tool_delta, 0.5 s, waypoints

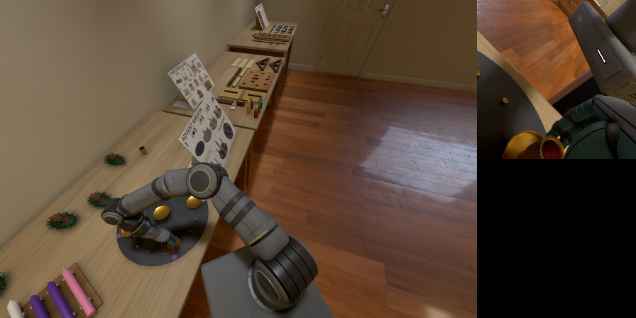R -257 699 225, 0 100 0, 94 0 -35, 24, tips 13 19 105, 18 56 105, 3 55 104. Base. Head -22 48. Camera 764, 0 74 67, 100 0 0

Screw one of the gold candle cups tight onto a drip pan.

R499501500500500593485t503529490i499483494m501493497 B500500500
